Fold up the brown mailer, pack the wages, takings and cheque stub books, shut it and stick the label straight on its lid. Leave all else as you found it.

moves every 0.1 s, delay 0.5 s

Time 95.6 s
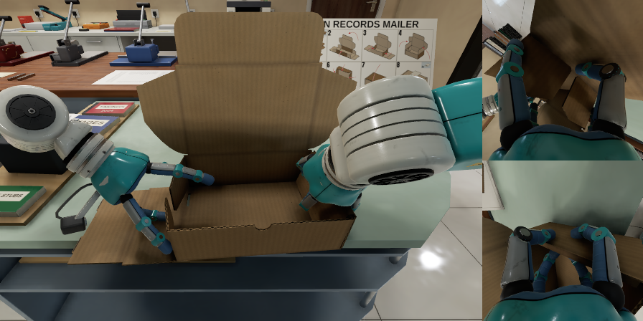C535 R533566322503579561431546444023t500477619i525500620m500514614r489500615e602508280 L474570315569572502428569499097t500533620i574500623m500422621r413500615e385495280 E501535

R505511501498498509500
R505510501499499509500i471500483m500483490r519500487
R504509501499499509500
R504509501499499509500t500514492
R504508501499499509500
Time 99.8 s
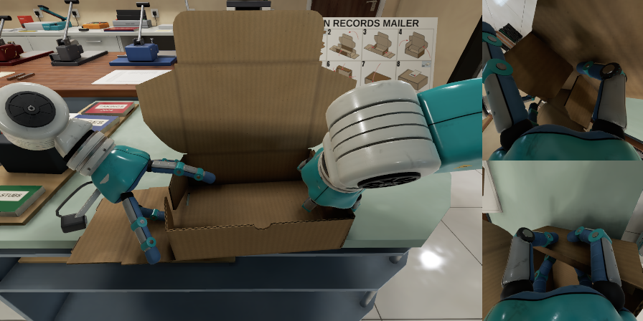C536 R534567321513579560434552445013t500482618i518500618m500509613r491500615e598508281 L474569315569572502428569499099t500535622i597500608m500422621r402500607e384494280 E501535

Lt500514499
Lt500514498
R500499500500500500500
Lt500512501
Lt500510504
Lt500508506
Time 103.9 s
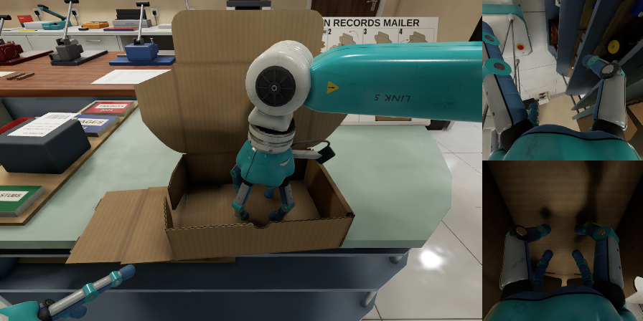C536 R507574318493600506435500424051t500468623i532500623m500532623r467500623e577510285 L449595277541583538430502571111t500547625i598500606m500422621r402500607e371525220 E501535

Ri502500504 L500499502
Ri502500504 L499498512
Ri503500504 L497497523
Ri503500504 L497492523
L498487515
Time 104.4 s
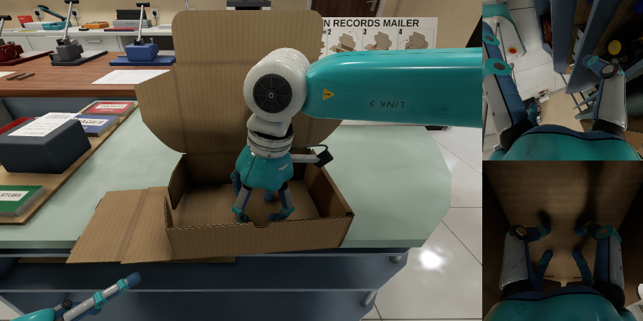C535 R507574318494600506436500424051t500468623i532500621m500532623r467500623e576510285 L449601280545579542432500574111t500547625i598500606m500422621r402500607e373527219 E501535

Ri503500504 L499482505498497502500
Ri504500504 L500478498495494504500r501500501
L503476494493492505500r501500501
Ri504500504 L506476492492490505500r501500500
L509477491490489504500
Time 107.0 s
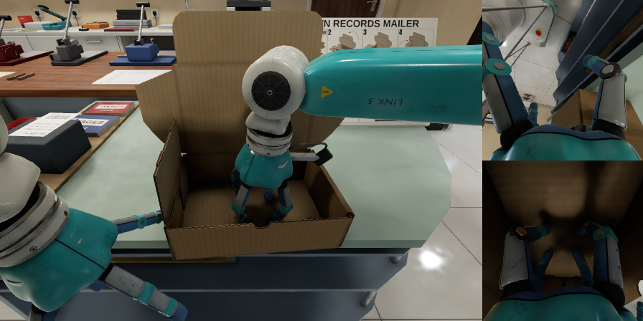C535 R507574318494600505436500424051t500468623i532500623m500532623r467500623e576510286 L464571282524596512409517538109t500548625i592500612m500425621r407500611e391537241 E501535

L486505488513512496500t500511500i494500500m500505500r512500500e475476476
L486496490510511494500i494500500m500505500r505500500
L484479493502508491500i495500500m500504500r504500500
Ri507500504 L482464496494504487500t500489500i486500499m500514499r512500499
L481463503490503485500t500493500i498500500m500502500r502500500e468438522
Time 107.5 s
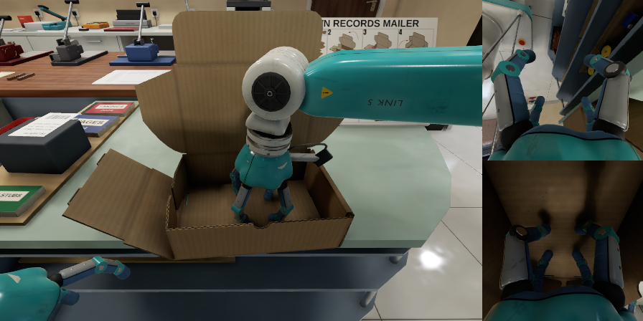C535 R507574319494600506436500424051t500468623i533500622m500532623r467500623e576510286 L452582277531589534419506559089t500550623i554500623m500447623r445500623e374529220 E501535

L482469509490503486500t500492500e476439528
L488481510494501492500t500496499e488462519
L496493504t500498500i498500500m500502500r502500500
Lt500487499i479500497m500521497r521500497
Ri508500504 Lt500498500i501500500m500499500r499500500
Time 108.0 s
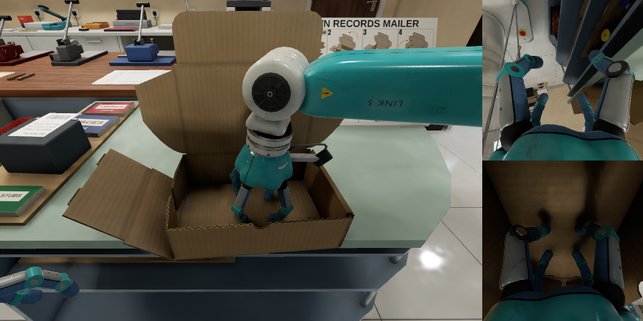C535 R507574319494600506436501424051t500468623i532500623m500532623r467500623e576510286 L442569274554580527431523569081t500551623i543500623m500457623r456500623e358504221 E501535

L500500504
L497503523
L494506544
L494505554
L495502553
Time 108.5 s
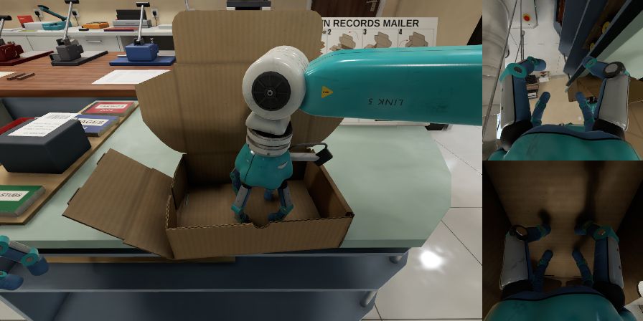C535 R507574319494600506436500424051t500468623i532500623m500532623r467500623e576510286 L440565276558578525433528568064t500542623i536500622m500465623r464500622e355494226 E501535

L496500550e511507530
L498499545501500499500
L506497532501500495500
Ri508500503 L516493520502500492500
L524487511503501490500
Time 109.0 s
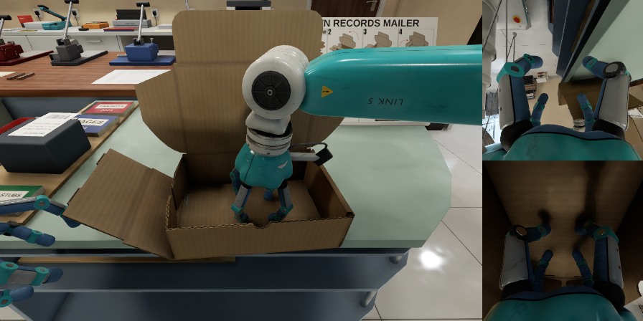C535 R507574319494600506436500424051t500468623i533500623m500532623r467500623e576510286 L438568300558578524433528568079t500546623i546500623m500454623r454500623e358498238 E501535

L530482506503501488500
Ri509500503 L533482505502500488500
L534485505502500490500
L534489506503500492500
L533493505502500494500
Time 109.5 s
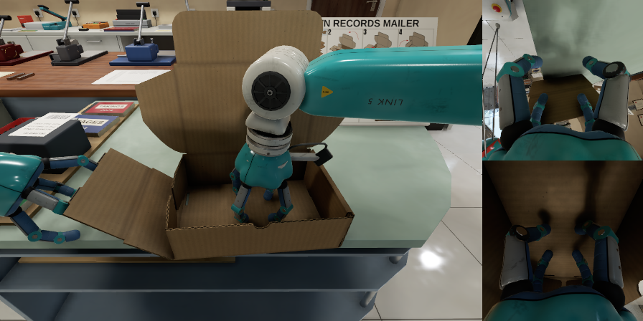C535 R507574319494600505436500424051t500468623i533500623m500532623r467500623e576510286 L444565313566570526437534570079t500546623i546500623m500454623r453500623e364504247 E501535

L529497505502500496500m500499500
L527498505
L524499504501499502500
L522499503500498506500
L520499503500497513500m500496501
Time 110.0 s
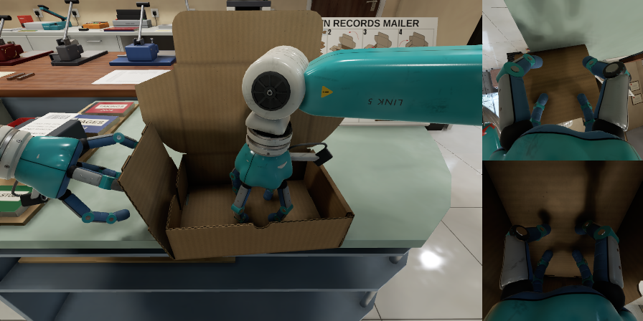C535 R507574319494600506436500424051t500468623i533500623m500532623r467500623e576510286 L464557316578556528444541572079t500546623i546500623m500454623r453500623e370511252 E501535

L515500502500496519500m500495501
L510502502501495523500
L507504502501495524500m500497500
L506505502501495523500m500498500
L504506502501495522500
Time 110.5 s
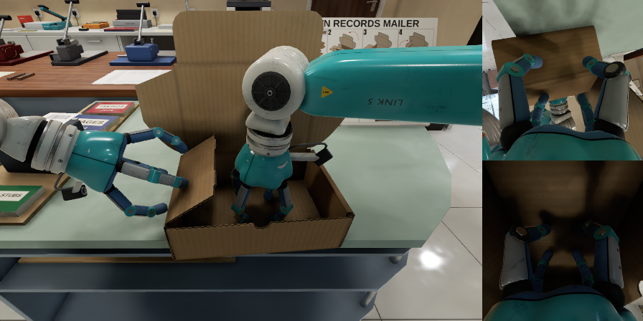C535 R507574319494600506436500424051t500468623i533500623m500532623r467500623e576510286 L475557318573562530440535572077t500546623i546500623m500455623r453500623e378515259 E501535

L504509502502495520500e526499521
L503511502502496517500
L501508501501498510500m500501500
Ri508500504 Lm500502500
Lm500503501
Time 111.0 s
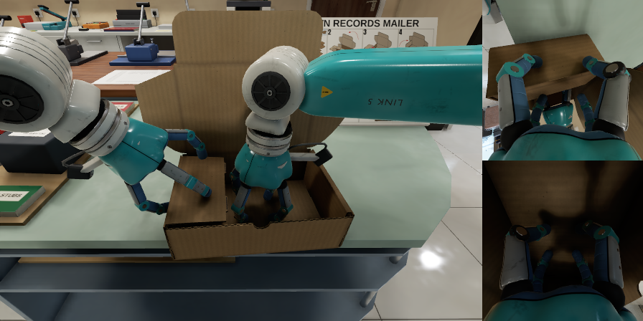C535 R507574319494600506436500424051t500468623i533500623m500532623r467500623e576510286 L478560319536586537424503565082t500546623i546500623m500451623r453500623e391517271 E501535

hold
L500501501500500501500t500496500i496500500m500505500r504500500
L500503501502499503500t500495500i495500500r505500500
L500504502504499506500t500495500i495500500r505500500
L501505503505498507500t500495500i495500500m500505500r505500500
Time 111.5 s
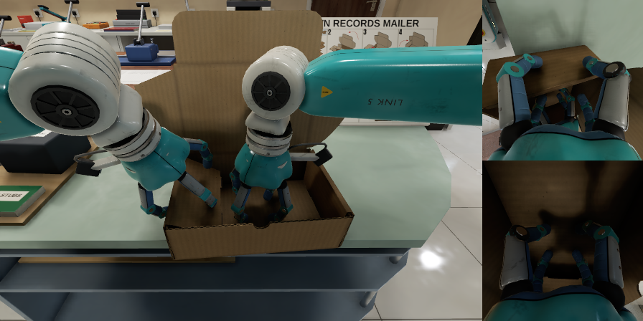C535 R507574319494600506436500424051t500468623i533500623m500532623r467500623e576510286 L479562319524589540423493563082t500546623i546500623m500450623r453500623e397517275 E501535

Ri509500503 L501505503506498507500t500495500i495500500m500505500r505500500
L501505502505498507500t500495500i500500501m500505500r505500500
L500504502505498507500t500495500i501500500m500505500r505500500
L499505501505498508500t500501500m500505500r505500500
L498505501504498508500m500505500r505500500
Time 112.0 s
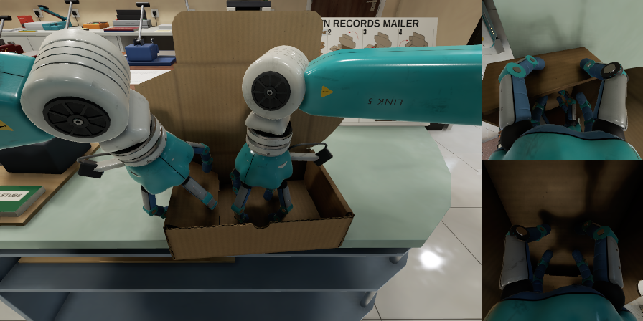C535 R507574319494600506436500424051t500468623i533500623m500532623r467500623e576510286 L479564320516588545422483560073t500540623i542500623m500453623r459500623e400518276 E501535

L498504501504498508500m500505500r505500500e510498506
L498503501504498508500m500505500r505500500e509495508
L497504501504498508500m500505500r505500500e510495508
L497503501504498507500r505500500e509495507
Ri509500503 L498502500503499504500m500505500r505500500e505494506
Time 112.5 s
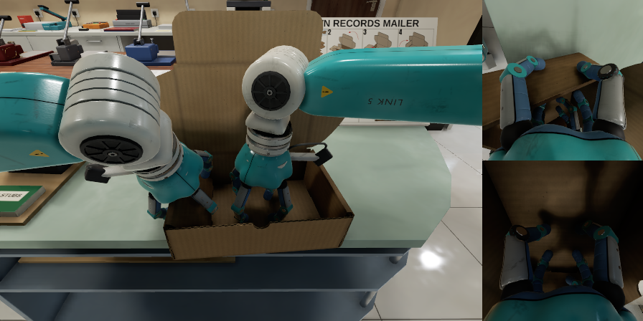C535 R507574319494600506436500424051t500468623i533500623m500532623r467500623e576510286 L478566321503585552423469556068t500538623i542500623m500456623r466500623e406520278 E501535

L498501500m500505500r505500500
Lr505500500e500493505
L498500501m500505500r505500500
Lm500505500r505500500
L498500500r501500500
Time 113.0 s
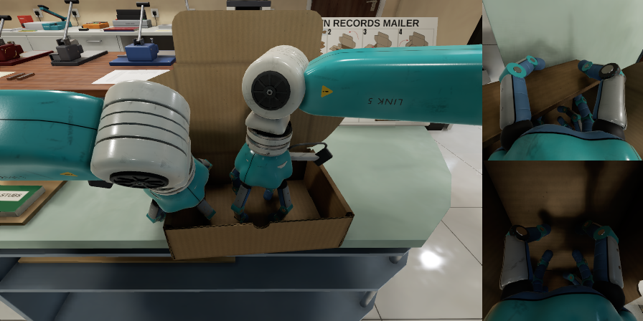C535 R507574319494600506436500424051t500468623i533500623m500532623r467500623e576510286 L477568321491581558426456551065t500539623i542500623m500460623r473500623e410516282 E501535

Lm500505500
Lm500505500
Lt500494499i492500499m500508498r510500496
Lt500481495i473500493m500526491r526500487
Lt500471489i460500483m500539480r537500474
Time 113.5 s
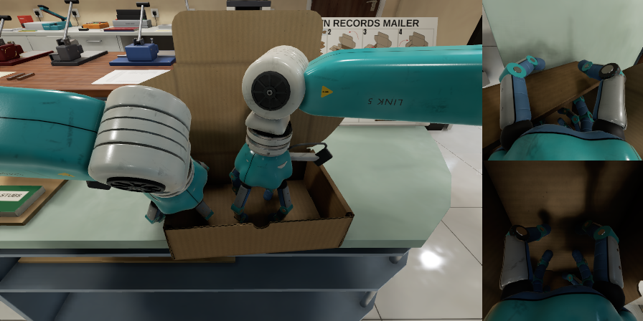C535 R507574319494600506436500424051t500468623i533500623m500532623r467500623e576510286 L476568321491581558426455551063t500539623i542500623m500463623r477500624e410515283 E501535

L498500500t500474487i464500481m500537478r537500470
Lt500481490i473500485m500529482r533500473
Li475500487m500524486r531500475
Ri509500503 L500500498t500487493i479500489m500512494r524500480
L500499498500501496500t500489494m500510495
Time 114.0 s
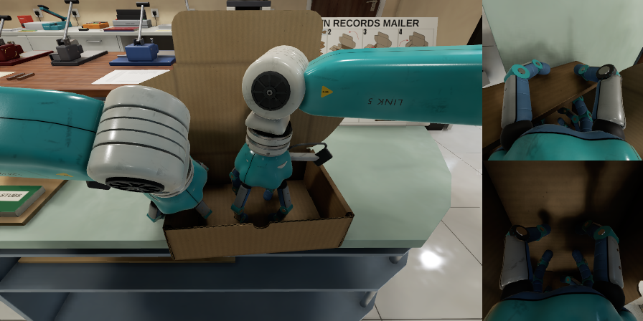C535 R507574318494600505436500424051t500468623i533500623m500532623r467500623e576510286 L477568321492581559426456551036t500526620i525500619m500477620r485500621e410514283 E501535

L499499498500502492500e486498496
L499500498500503491500
L499500498501503491500
L498500498501502490500
L498500498501502490500m500511493e484499493
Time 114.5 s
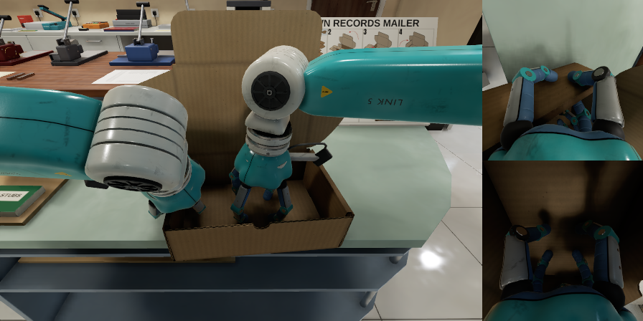C536 R507574318494600505436500424051t500468623i533500623m500532623r467500623e576510285 L475568321495581559425458551013t500519618i519500618m500492613r493500617e408514282 E501535

L498500498501502491500t500491495e485492498
L498500498500501492500m500512492r524500479e487489500
L498500498500500494500r525500478
Lm500513491
Lt500494496r525500477
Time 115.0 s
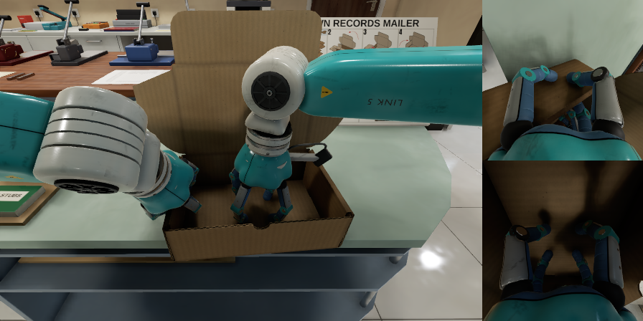C535 R507574318494600505436500424051t500468623i533500623m500532623r467500623e576510286 L475567321511579560423469556012t500516616i519500618m500491615r492500618e399513280 E501535

Ri509500504 L499501498499498500500m500513490
L500501498499497503500
L500502499499496507500
L500502499499496508500
L500503499499496509500m500512492
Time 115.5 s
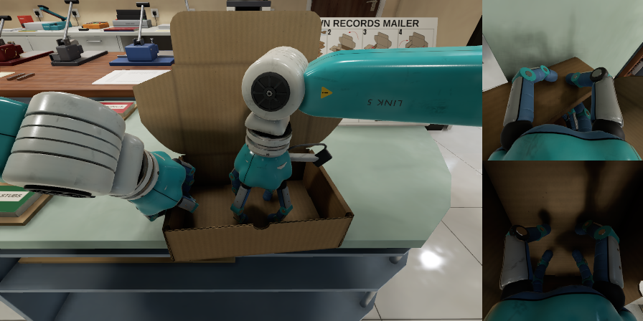C535 R507574318494600505435500424051t500468623i533500623m500532623r467500623e576510285 L475567321515579560423472557011t500515616i519500618m500491615r492500619e396510280 E501535

L500503499499496509500t500492496r524500478e518500508
L500504499499496510500
L500504499498496510500
L500504500498497508500r524500479
L499504500499498505500m500511493
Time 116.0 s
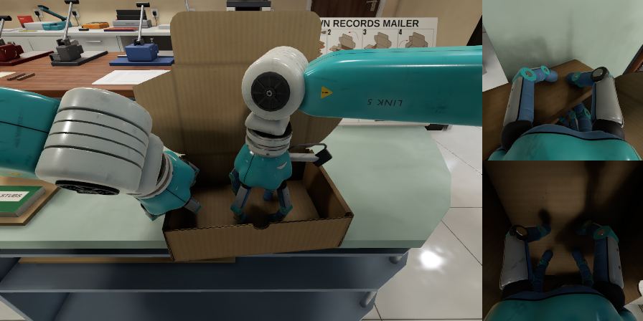C535 R507574318494600505436500424051t500468623i533500623m500532623r467500623e576510286 L475568321501580560424462553012t500517616i519500618m500491614r492500618e404511283 E501535

hold
L499503500499500501500
Ri510500503
L499503500
Ri511500503
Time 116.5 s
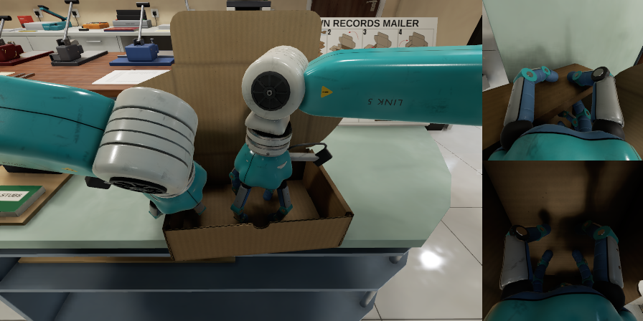C535 R507574319494600506436500424051t500468623i532500623m500532623r467500623e576510286 L475568321486580559427452549013t500518618i518500618m500491614r492500618e412510287 E501535

L499503500499500498500
L498502500499501495500
L498502499500502493500
L498502499500502493500
L498501499500502493500
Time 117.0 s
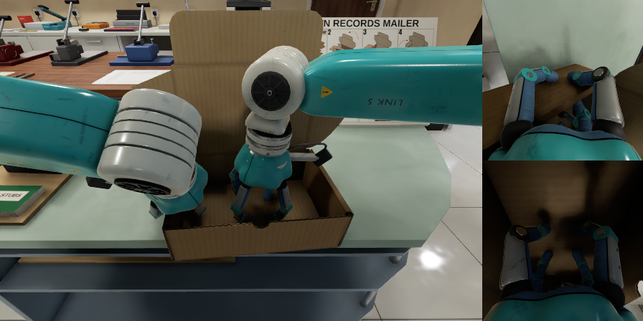C535 R507574319494600506436500424051t500468623i532500623m500532623r467500623e576510286 L475568321486580559428451549014t500519618i518500618m500491614r493500618e412510287 E501535

L498501500500502492500
Ri512500503 L499501501500502492500m500512492
L499500500500502492500
L499500500500502492500i480500488
Ri512500504 L499500500500501491500
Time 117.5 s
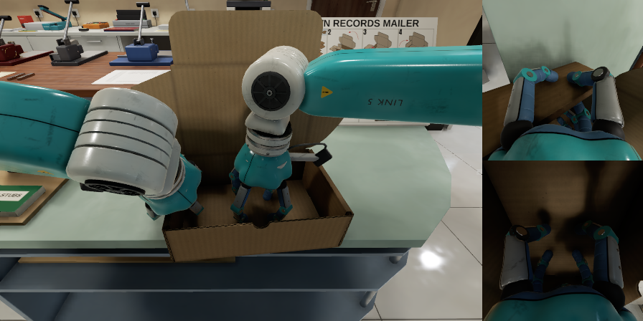C535 R507574319494600506436500424051t500468623i532500623m500532623r467500623e576510286 L475568321497580559425459552013t500518617i518500618m500491615r492500618e406510284 E501535

L499499500501501491500m500512491e487494497
L499499500501501491500e489486502
L499499500500501493500r525500477
Ri513500504 Lm500513490
hold
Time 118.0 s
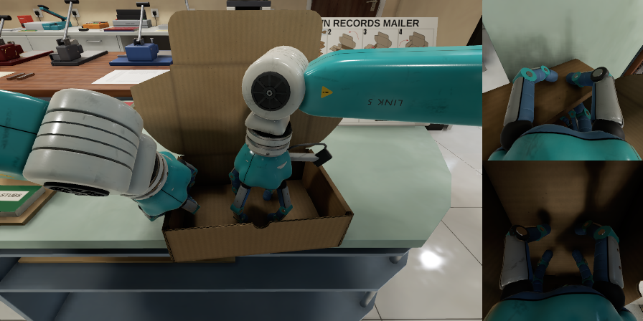C535 R507574319494600506435500424051t500468623i532500623m500532623r467500623e576510286 L475568321511580560423469556012t500516616i519500618m500491615r492500618e399510281 E501535

Lt500494497
L500500500500498500500
L501500500500497504500
L501500500499496506500i480500489e514500508
L501501500499496507500t500493496m500513491
L501501500499496508500m500512491
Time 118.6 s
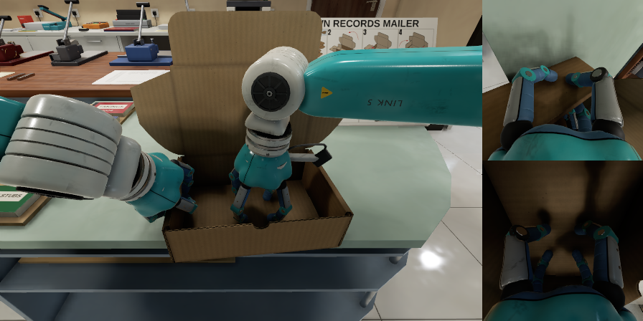C535 R507574318494600506435500424051t500468623i532500623m500532623r467500623e576510285 L475568321518578560423474558012t500515616i519500618m500490615r492500619e396506282 E501535

Ri514500503 L501502500499496508500m500512492r524500478
L501502500499497508500
L501503501498497509500m500511493
L501503501498497510500t500491495r524500479
L500503501499497509500
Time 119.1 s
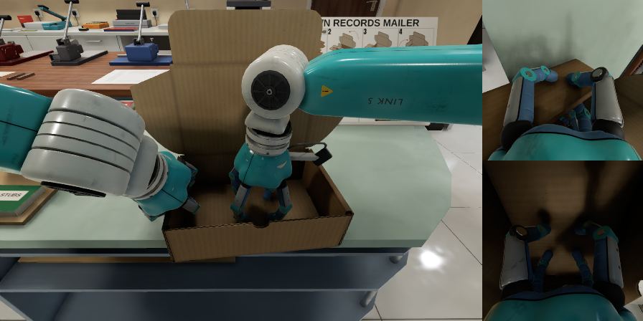C535 R507574318494600506436500424051t500468623i532500623m500532623r467500623e576510286 L475567321505580560423464554012t500516616i519500618m500491615r492500618e404506286 E501535

L500503501499498507500
hold
hold
Ri514500503
Ri514500503 Lt500490495i482500489r523500480
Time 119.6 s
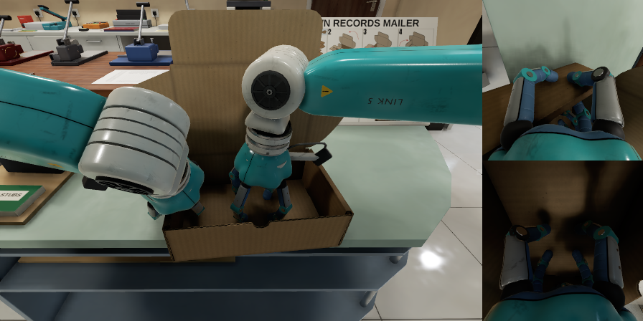C535 R507574319494600506436500424051t500468623i532500623m500532623r467500623e576510286 L475568321486580558427452549014t500518617i518500618m500491614r492500618e413507289 E501535

L499504500500501496500t500496498i490500494m500503498r517500487
L498506500500502491500t500500501i497500498m500497501r511500492
L498508500500503491500t500504502i501500500m500493503r507500495
L499510500499502494500t500506503i505500502m500490505r504500498
L499511500t500506502i507500503m500490505r501500500e496502497
L498512500t500498501i498500501m500500502r506500500
